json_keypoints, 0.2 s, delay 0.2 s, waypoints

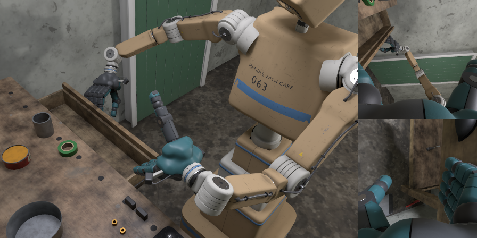R 359 -669 -9, 57 39 -72, 78 1 62, 112, tips 0 -72 180, 43 66 184, 14 66 184, -14 66 184, -43 66 184. L 561 -136 351, -16 -99 -1, -7 0 100, 156, tips 0 119 166, 43 -129 161, 14 -129 161, -14 -129 161, -43 -129 161. Camera 1010 330 961, -59 -48 -65, -68 73 7
{"right": {"points": [290.1, -715.9, 77.7, 306.9, -670.0, -50.3, 410.2, -668.1, 32.1], "thumb": [0.0, -71.8, 180.2], "index": [42.7, 66.1, 184.0], "middle": [14.2, 66.2, 184.0], "ring": [-14.2, 66.2, 184.0], "little": [-42.7, 66.1, 184.0]}, "left": {"points": [580.4, -18.1, 353.1, 554.6, -136.7, 439.3, 567.6, -136.3, 263.4], "thumb": [0.0, 119.3, 165.7], "index": [42.7, -128.8, 161.2], "middle": [14.2, -128.8, 161.2], "ring": [-14.2, -128.8, 161.2], "little": [-42.7, -128.8, 161.2]}}

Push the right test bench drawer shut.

{"right": {"points": [333.8, -706.1, 77.4, 357.1, -668.0, -52.9, 459.4, -668.1, 35.6], "thumb": [0.0, -71.8, 180.3], "index": [42.7, 68.7, 183.8], "middle": [14.2, 69.2, 183.9], "ring": [-14.2, 68.7, 183.8], "little": [-42.7, 70.1, 183.0]}, "left": {"points": [583.3, -18.1, 352.1, 555.7, -136.0, 438.9, 568.4, -136.4, 262.9], "thumb": [0.0, 119.9, 166.1], "index": [42.7, -129.2, 160.9], "middle": [14.2, -129.5, 160.5], "ring": [-14.2, -129.2, 160.9], "little": [-42.7, -129.2, 160.9]}}
